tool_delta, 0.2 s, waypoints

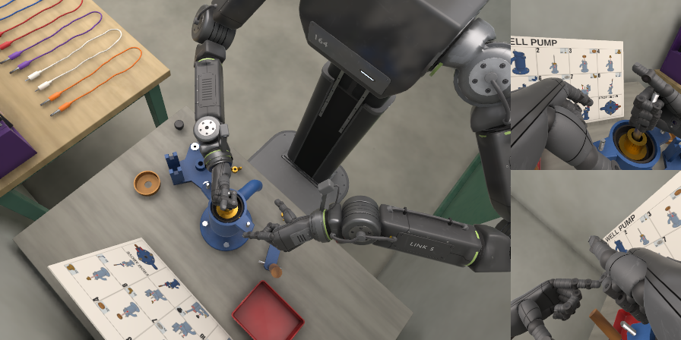R 48 686 198, 82 -2 -58, -58 -2 -82, 0, tips 55 80 66, 19 39 46, 4 37 43, -11 36 41, -24 32 46. L 80 693 176, -54 67 51, 69 0 73, 61, tips 13 11 103, 13 -89 104, 5 -36 62, -8 -33 56, -18 -33 50. Base. Camera 962, 9 92 38, 100 -9 0

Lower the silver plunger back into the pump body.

R524499500500498502500t499500500i500504501m500504502r500502497l500500498 L500500500500500500501t500501500i500500500m500500500l500500500 B500500500
